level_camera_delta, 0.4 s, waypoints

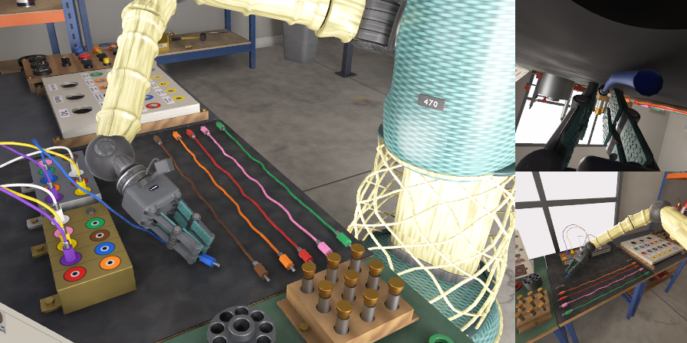R -103 500 604, 72 42 -55, 61 1 79, 19. Base. Camera 531, 0 51 86, 100 0 0

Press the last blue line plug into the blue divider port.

R500501500500500500481 B500500500
